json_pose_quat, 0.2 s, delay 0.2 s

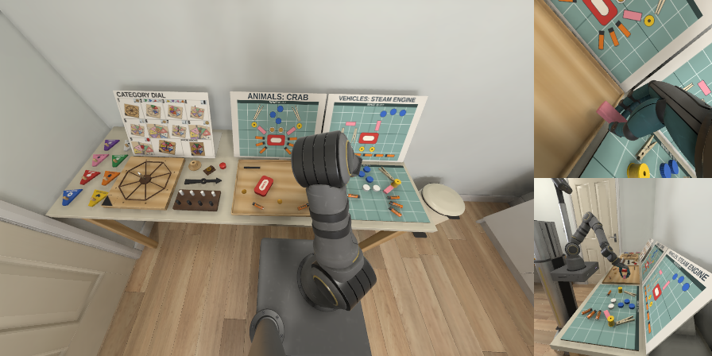R 472 -62 66, 0 1 -100, 100 9 0, 15, tips 13 25 104, 18 53 105, 3 53 105. Base. Camera 10 162 700, 56 2 -83, 4 -100 0
{"arm": {"position": [0.472, -0.062, 0.066], "rotation": [0.002, -0.675, -0.737, -0.002], "gripper": 0.015, "thumb": [0.013, 0.025, 0.104], "index": [0.018, 0.053, 0.105], "middle": [0.003, 0.053, 0.105]}, "base": [0.000, 0.000, 0.000]}

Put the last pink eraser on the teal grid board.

{"arm": {"position": [0.447, -0.151, 0.067], "rotation": [-0.001, -0.826, -0.563, -0.001], "gripper": 0.000, "thumb": [0.014, 0.040, 0.099], "index": [0.018, 0.043, 0.102], "middle": [0.004, 0.048, 0.103]}}
